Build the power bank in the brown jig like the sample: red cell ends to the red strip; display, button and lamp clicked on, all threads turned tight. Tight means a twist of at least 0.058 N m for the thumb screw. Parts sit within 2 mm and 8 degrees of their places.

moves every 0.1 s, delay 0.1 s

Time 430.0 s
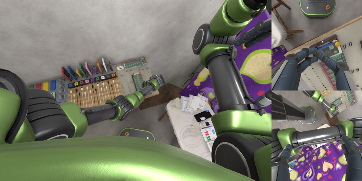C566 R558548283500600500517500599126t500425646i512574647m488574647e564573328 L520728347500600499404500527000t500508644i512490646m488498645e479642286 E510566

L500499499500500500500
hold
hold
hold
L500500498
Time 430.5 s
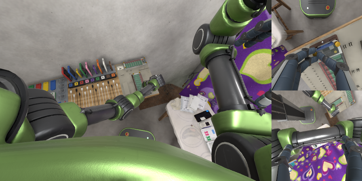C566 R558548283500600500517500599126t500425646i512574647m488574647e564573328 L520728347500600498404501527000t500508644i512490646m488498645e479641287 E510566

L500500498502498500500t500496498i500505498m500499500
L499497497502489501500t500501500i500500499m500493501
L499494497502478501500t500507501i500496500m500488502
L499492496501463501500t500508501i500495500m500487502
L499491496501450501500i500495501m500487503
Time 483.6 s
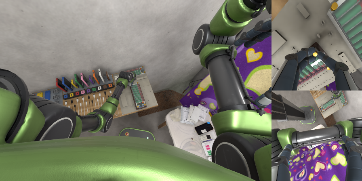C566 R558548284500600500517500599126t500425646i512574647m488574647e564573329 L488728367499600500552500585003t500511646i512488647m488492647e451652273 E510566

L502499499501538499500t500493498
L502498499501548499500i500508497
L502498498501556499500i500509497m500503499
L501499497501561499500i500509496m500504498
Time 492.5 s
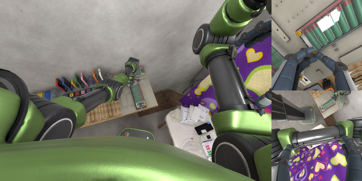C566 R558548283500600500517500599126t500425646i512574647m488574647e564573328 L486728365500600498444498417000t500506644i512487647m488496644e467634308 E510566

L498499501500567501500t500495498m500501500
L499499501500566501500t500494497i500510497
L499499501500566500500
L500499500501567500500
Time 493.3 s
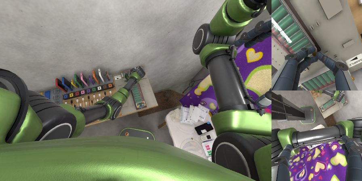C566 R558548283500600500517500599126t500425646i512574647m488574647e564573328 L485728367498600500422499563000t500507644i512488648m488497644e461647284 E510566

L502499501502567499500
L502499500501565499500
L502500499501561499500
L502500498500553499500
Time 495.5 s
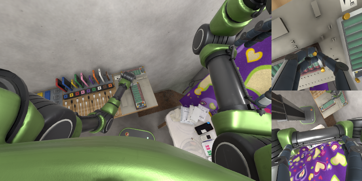C566 R558548283500600500517500599126t500425646i512574647m488574647e564573328 L487728368499600500514500599000t500509645i512487648m488498643e452652272 E510566

L499494500497456500500t500505500i500495500m500491502
L501496501496448499500t500505500i500498499m500491502
L501498501495444498500t500505501m500492502
L501500501495444497500
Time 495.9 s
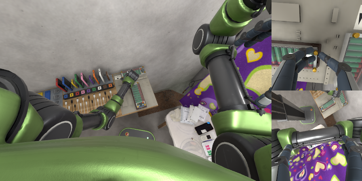C566 R558548284500600500517500599126t500425646i512574647m488574647e564573329 L487727368502600494452506587013t500515645i512484647m488487645e456650278 E510566

L500503501496447497500i500501500m500497501
L499505500497454497500m500498501
L499505500497464497500
L499503499498477498500
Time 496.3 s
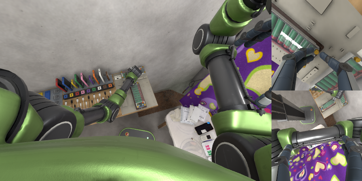C566 R558548283500600500517500599126t500425646i512574647m488574647e564573328 L487728368509599494417511555014t500516645i512484647m488485646e460647286 E510566

hold
hold
hold
hold
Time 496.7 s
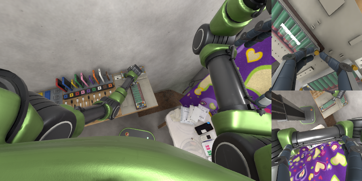C566 R558548283500600500517500599126t500425646i512574647m488574647e564573328 L487729368510599493412512547014t500516645i512485647m488485647e461646288 E510566

L501500500500501500500t500496500i500506500m500505500
L501501500
Lt500495500i500506500m500505500
Lt500495500i500501500m500505500
Lt500501500m500505500
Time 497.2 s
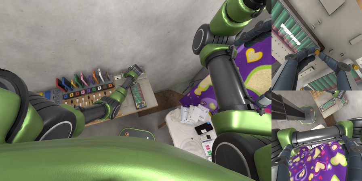C566 R558548283500600500517500599126t500425646i512574647m488574647e564573329 L487729368510599493413512547006t500512646i512488647m488491647e461646289 E510566

Lm500505500
Lt500493498i500506498m500502499
L499501499500502500500t500484493i500513495m500508495
L500501499500511500500t500477488i500519491m500514492
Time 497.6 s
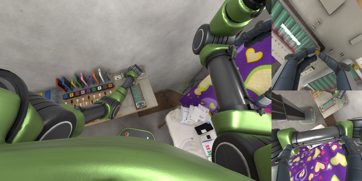C566 R558548283500600500517500599126t500425646i512574647m488574647e564573329 L487729368510599493413512548000t500510645i512488647m488498644e461646289 E510566

L500501499500521500500t500477487i500521490m500513492
L501501498500529500500t500479489m500509495
L501501498501532501500t500481490i500522490
L501501497501533501500m500507497
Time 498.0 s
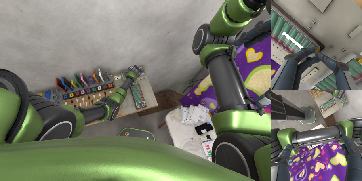C566 R558548283500600500517500599126t500425646i512574647m488574647e564573328 L488729368507599490433512573000t500507643i512488647m488502642e460647286 E510566

L500501497501534500500
L500501497500534500500
L499501497500533500500
L498501497500533500500
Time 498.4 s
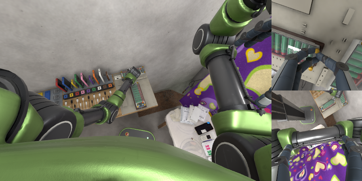C566 R558548283500600500517500599126t500425646i512574647m488574647e564573329 L488729368504599488461513591000t500507643i512488647m488502642e458649283 E510566

L498501497500532500500
L497501498501523500500t500482490i500520491
hold
hold
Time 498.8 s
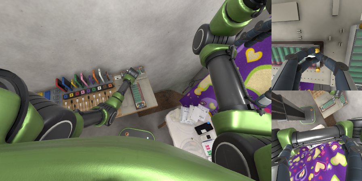C566 R558548283500600500517500599126t500425646i512574647m488574647e564573329 L489729367501599488488512598000t500505643i512489647m488501643e456650280 E510566

hold
hold
L499500500500500500500
hold
hold
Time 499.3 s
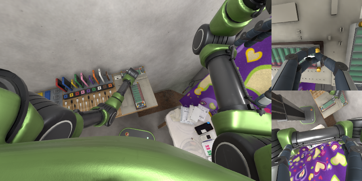C566 R558548284500600500517500599126t500425646i512574647m488574647e564573329 L489729367501599487488513599000t500503642i512490646m488500643e456650280 E510566

Li500520491m500510495
hold
Li500518491m500509495
Lt500493496i500512495m500503498
Lt500506501i500501499m500492502
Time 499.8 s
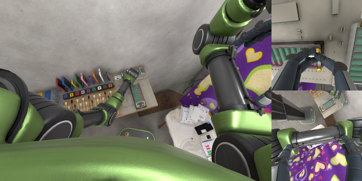C566 R558548284500600500517500599126t500425646i512574647m488574647e564573329 L489729367501599487488513598000t500503642i512491646m488498643e456650281 E510566

L497499501t500514503i500494500m500485503
Lt500515504i500494501m500486504
Lt500514503i500495500
Lt500506501m500496501
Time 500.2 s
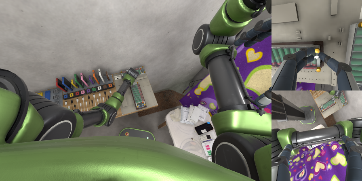C566 R558548284500600500517500599126t500425646i512574647m488574647e564573328 L489729367501599488488512599015t500517645i512485647m488485647e456650280 E510566

L498498498t500501500i500499500
L497495498500501500500t500498500
L497492499t500497500i500501500m500501500
L498490499t500498500m500501500
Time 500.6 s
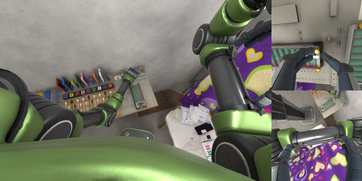C566 R558548283500600500517500599126t500425646i512574647m488574647e564573329 L488727367500599488489512599017t500518645i512484647m488484647e456650279 E510566

hold
hold
hold
hold
hold
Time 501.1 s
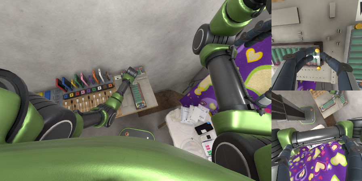C566 R558548283500600500517500599126t500425646i512574647m488574647e564573328 L488726367501599488489512599015t500517645i512485647m488485647e456650279 E510566

L499499499500498501500
L499500500501490501500
L499501501501480500500
L498501502501467500500
L497500502501457500500
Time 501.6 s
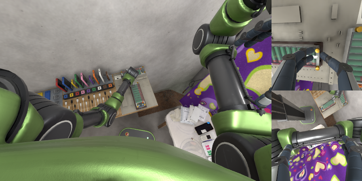C566 R558548283500600500517500599126t500425646i512574647m488574647e564573328 L488726367502599488475512596015t500517645i512485647m488485647e457650280 E510566

L497500502500450501500
L496503501500449501500
L497504500499455500500
L498505499499464500500
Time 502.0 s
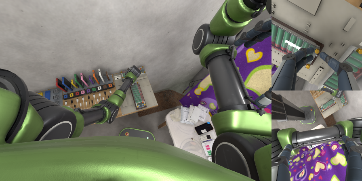C566 R558548283500600500517500599126t500425646i512574647m488574647e564573328 L487727368508599491424512563015t500517645i512485647m488485647e460647286 E510566

L499503499500478500500
L499502499500489500500
hold
hold
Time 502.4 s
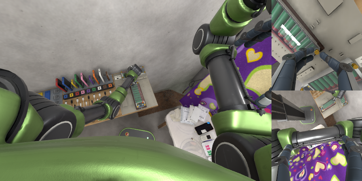C566 R558548283500600500517500599126t500425646i512574647m488574647e564573328 L487728368510599493413512547015t500517645i512485647m488485647e461646288 E510566

L500499499
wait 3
L500499498
hold
hold
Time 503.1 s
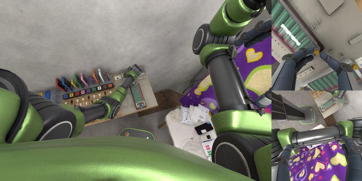C566 R558548283500600500517500599126t500425646i512574647m488574647e564573328 L487728368510599493413512547015t500517645i512485647m488485647e461646288 E510566

L500499499
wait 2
L500501500t500496500i500505500m500505500
L500502500
Lt500496500i500505500m500505500
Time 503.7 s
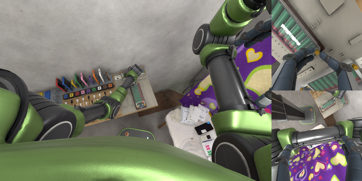C566 R558548283500600500517500599126t500425646i512574647m488574647e564573328 L487729368510599493413512547009t500514645i512488647m488488647e461646289 E510566

L499501499t500495500i500502500m500505500
Lt500501500i500500499m500505500
Lt500501500m500506500
L499501499500500500500m500506500
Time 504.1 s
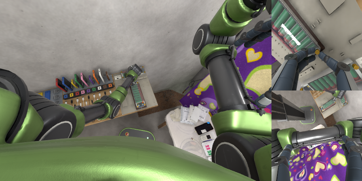C566 R558548283500600500517500599126t500425646i512574647m488574647e564573329 L487728369510599493413513547007t500514646i512488646m488491647e461646289 E510566

L498501499500502500500t500489496i500508498m500506497
L499502499500511500500t500481491i500514494m500512493
L500500499500521500500t500476487i500520491m500515491
L501500498501528500500t500480489m500511494
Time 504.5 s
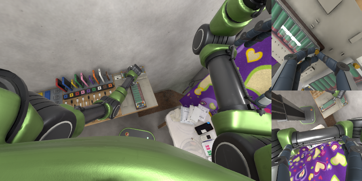C566 R558548283500600500517500599126t500425646i512574647m488574647e564573328 L487729368510599491418513556000t500508644i512488646m488501642e461646288 E510566

L501500498501532500500i500521491m500508496
L501500497501533501500t500483491
L500500497500533501500i500522490
L500500497500533500500
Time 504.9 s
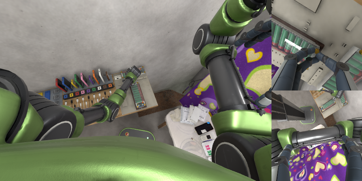C566 R558548283500600500517500599126t500425646i512574647m488574647e564573328 L488729368506599489444512582000t500507643i512488646m488501642e459648284 E510566

L499500498500533500500
L499500497500533500500
L498500497500532500500
L497500498501523500500t500483491i500519492
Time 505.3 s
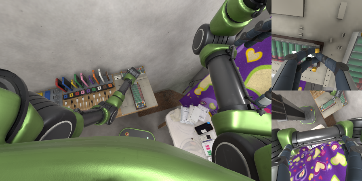C566 R558548283500600500517500599126t500425646i512574647m488574647e563573329 L489729368501599487478513597000t500505642i512489646m488501642e457649281 E510566

hold
Lt500484491i500519492
hold
Lm500510495
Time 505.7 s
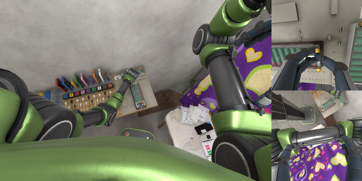C566 R558548284500600500517500599126t500425646i512574647m488574647e563573329 L489729367500599488488512599000t500503642i512489646m488500643e456650280 E510566

hold
L495499501i500519491
L494496500
L494493500
L495490501
L495490501
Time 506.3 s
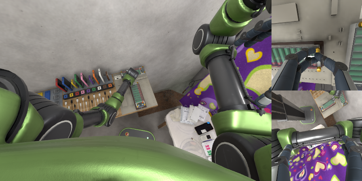C566 R558548284500600500517500599126t500425646i512574647m488574647e563573328 L489727367500599488488512599000t500502641i512492645m488499643e455650279 E510566

Lt500488493i500515493m500509496
Li500513494
Lt500487493
Lt500487492i500514493m500511495
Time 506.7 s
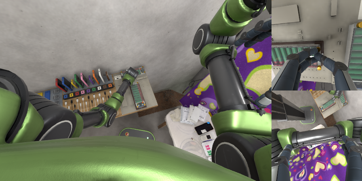C566 R558548283500600500517500599126t500425646i512574647m488574647e563573328 L489727367501599487489513599000t500502642i512494645m488499643e455650279 E510566

Lt500486492
L498499499500500500500
hold
hold
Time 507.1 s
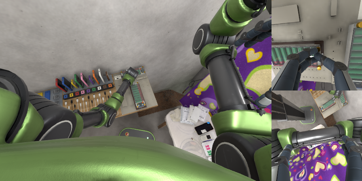C566 R558548283500600500517500599126t500425646i512574647m488574647e564573328 L489727367501599487489513599000t500502642i512495645m488499643e456650279 E510566

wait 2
L499499499500500500500
hold
Lt500487492
L499499500m500510494
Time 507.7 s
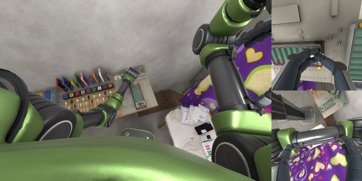C566 R558548283500600500517500599126t500425646i512574647m488574647e564573329 L489727367501599487489513599000t500501641i512496645m488499644e456650279 E510566

L499499499t500488491
Lm500509495
Lt500489492
Lt500490493i500511494
L500499500m500508496
Lt500493494i500509495m500506497
Lt500502499i500500499m500496501
Lt500514504i500491502m500485504
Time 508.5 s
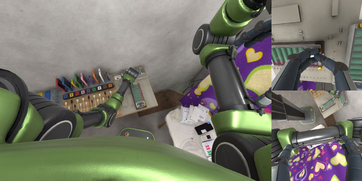C566 R558548283500600500517500599126t500425646i512574647m488574647e564573329 L489727366501599487489513599000t500503640i512496644m488499643e456650279 E510566

Lt500517505i500487503m500482505
Lm500486503
Lt500506502i500494501m500494501
Li500498500m500499500
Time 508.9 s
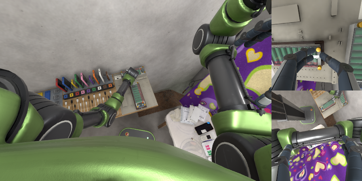C566 R558548283500600500517500599126t500425646i512574647m488574647e564573328 L489727366501599487489513599019t500519645i512484647m488482647e456650279 E510566

Lt500499500m500501500
hold
Lm500501500
Lt500499500m500501500
Li500501500
Lt500499500m500501500
Lt500499501m500501500
hold
Lt500499500
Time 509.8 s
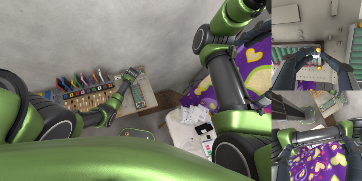C566 R558548283500600500517500599126t500425646i512574647m488574647e564573328 L489727366501599487489513599015t500517645i512485647m488484647e456650279 E510566

L499499499
L498499499500500501500
hold
L499500499
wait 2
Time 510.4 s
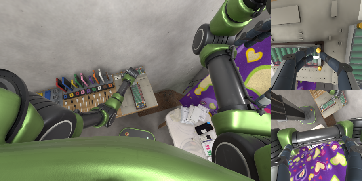C566 R558548283500600500517500599126t500425646i512574647m488574647e564573328 L489727366500599487489513599015t500516645i512485647m488484647e456650279 E510566

hold
L498497501
L496495502501499500500
L496494504501491500500
L496496504501480500500
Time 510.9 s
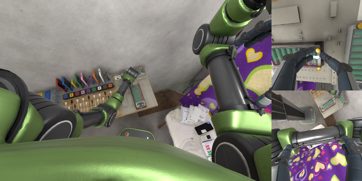C566 R558548283500600500517500599126t500425646i512574647m488574647e564573328 L488726367500599488488512598015t500516645i512485647m488484647e456650279 E510566

L497497504501467500500
L496498504501457500500
L496500504500451500500
L495503502500450500500
